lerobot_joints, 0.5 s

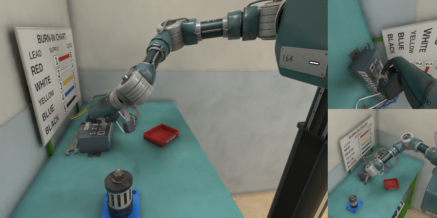R joints 80 31 -109 92 28 -88 64, 613 -186 898, 3 -65 -76, 100 -1 4, 4, tips 17 33 107, 20 59 109, 7 45 62, -10 43 55, -22 43 50. Torso joints 739. Base. Camera 520 414 1194, -18 -90 -39, -98 18 4
{"j1.pos": 80.5, "j2.pos": 30.7, "j3.pos": -109.2, "j4.pos": 92.0, "j5.pos": 27.9, "j6.pos": -87.8, "j7.pos": 64.4, "grip.pos": 4, "thumb_x.pos": 16.9, "thumb_y.pos": 33.1, "thumb_z.pos": 106.6, "index_x.pos": 19.6, "index_y.pos": 58.7, "index_z.pos": 109.0, "middle_x.pos": 6.5, "middle_y.pos": 44.9, "middle_z.pos": 62.5, "ring_x.pos": -9.8, "ring_y.pos": 43.1, "ring_z.pos": 55.4, "little_x.pos": -22.1, "little_y.pos": 42.5, "little_z.pos": 50.4, "t1.pos": 738.7, "forward.pos": 0.0, "left.pos": 0.0, "turn_left.pos": 0.0}

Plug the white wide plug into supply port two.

{"j1.pos": 80.8, "j2.pos": 29.2, "j3.pos": -110.0, "j4.pos": 91.2, "j5.pos": 27.1, "j6.pos": -90.6, "j7.pos": 63.8, "grip.pos": 0, "thumb_x.pos": 19.8, "thumb_y.pos": 43.5, "thumb_z.pos": 101.3, "index_x.pos": 20.7, "index_y.pos": 46.6, "index_z.pos": 101.5, "middle_x.pos": 6.5, "middle_y.pos": 45.0, "middle_z.pos": 62.4, "ring_x.pos": -9.9, "ring_y.pos": 43.2, "ring_z.pos": 55.3, "little_x.pos": -21.8, "little_y.pos": 42.5, "little_z.pos": 50.3, "t1.pos": 738.7, "forward.pos": 0.0, "left.pos": 0.2, "turn_left.pos": 0.0}
